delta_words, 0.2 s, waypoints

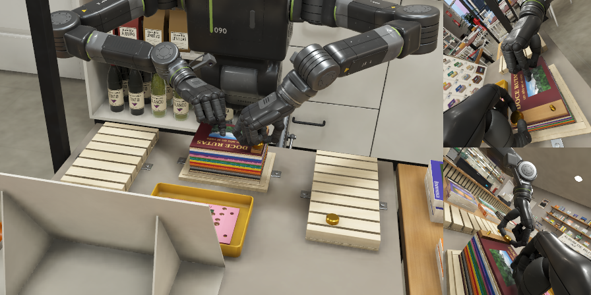R 15 647 1075, 33 83 -45, 49 -56 -66, 0, tips 21 44 80, 17 48 124, 6 43 74, -10 40 66, -23 39 60. L 93 649 1017, 0 100 0, 100 0 6, 10, tips 24 -30 106, 17 -64 108, 6 -45 63, -10 -43 56, -22 -42 51. Camera 1531, 1 54 84, 100 -2 0

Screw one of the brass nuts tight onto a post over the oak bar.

R left 1 down 22 tipaway 2 tipleft 1t500500500i504479490m500500500r500500501l500501501 L left 1 down 2 near 1 cw 14 close 10t496476486i506525482m500500500r500499500l500500500
